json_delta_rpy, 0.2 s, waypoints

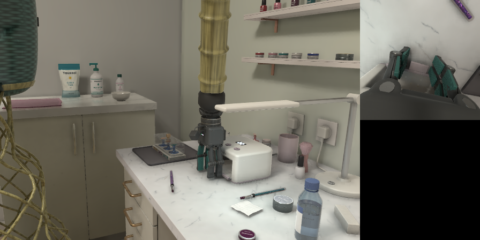R 656 -329 24, 0 0 -100, 6 100 0, 58. Camera 126 -1118 394, 46 86 -22, 88 -47 1

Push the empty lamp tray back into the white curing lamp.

{"arm": {"position": {"x": -8.2, "y": 0.5, "z": 11.0}, "rotation": {"roll": 0.0, "pitch": -0.1, "yaw": 0.1}}}
